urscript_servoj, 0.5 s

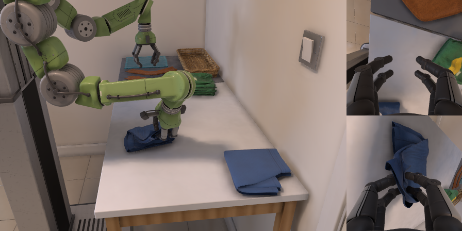R joints 8 -10 16 90 160 137 21, 373 -114 844, -14 53 -84, -22 81 54, 2, tips 18 -10 143, 18 8 143, -18 11 145, -18 -8 143. L joints 35 -39 73 72 130 135 -72, 345 380 936, 0 0 -100, 98 22 0, 50, tips 19 33 147, 18 -33 147, -18 -33 147, -18 33 147. Torso joints 803. Base. Camera 308 -971 1336, 11 89 -45, 99 -12 -1
servoj([0.1481, -0.1798, 0.2796, 1.5740, 2.7902, 2.3901, 0.3733]) # right
rq_move(251) # right
set_thumb([0.018, -0.010, 0.143]) # right
set_index([0.018, 0.008, 0.143]) # right
set_middle([-0.018, 0.011, 0.145]) # right
set_ring([-0.018, -0.008, 0.143]) # right
servoj([0.6022, -0.6787, 1.2703, 1.2578, 2.2648, 2.3497, -1.2581]) # left
rq_move(154) # left
set_thumb([0.019, 0.033, 0.147]) # left
set_index([0.018, -0.033, 0.147]) # left
set_middle([-0.018, -0.033, 0.147]) # left
set_ring([-0.018, 0.033, 0.147]) # left
set_torso([0.803])
set_base([0.000, 0.000, 0.0000])

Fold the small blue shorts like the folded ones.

servoj([0.2061, -0.1215, 0.2248, 1.4700, 2.8643, 2.3293, 0.3233]) # right
rq_move(255) # right
set_thumb([0.018, 0.011, 0.131]) # right
set_index([0.018, -0.023, 0.123]) # right
set_middle([-0.018, -0.024, 0.122]) # right
set_ring([-0.018, 0.024, 0.123]) # right
set_base([0.000, 0.000, 0.0001])
